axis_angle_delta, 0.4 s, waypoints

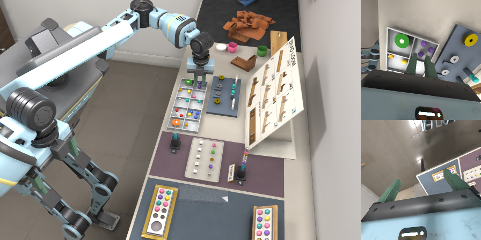R 326 -236 337, 0 0 -100, 0 100 0, 110. L 396 520 36, 0 0 -100, 95 31 0, 20. Base. Camera 790 -550 1031, -28 62 -73, 91 42 0

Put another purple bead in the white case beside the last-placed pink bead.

right position: 0.0 0.0 0.0
left position: 0.0 -0.2 -1.2; rotation: 0.53 -0.84 0.09 0.1
